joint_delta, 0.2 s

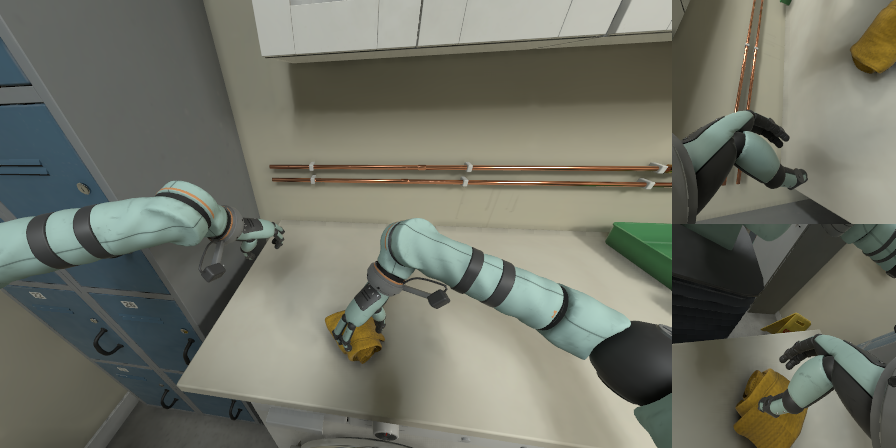R joints 82 28 -57 91 133 -98 -21, 407 52 72, 3 -5 -100, -61 79 -6, 54, tips 13 6 104, 18 72 105, 3 72 105. L joints 70 95 -48 129 88 -69 36, 492 286 174, 31 29 -91, -78 62 -6, 44, tips 13 -11 104, 17 -68 105, 3 -68 105. Torso joints 214. Base. Head 15 24. Camera 167 25 481, 81 23 -54, 25 -97 -4

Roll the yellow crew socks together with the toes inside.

R511487498473492502502509t500495500i500504500m500502500 L496507501498493504498501t500500500i500500500m500500500 B500500500 E500500
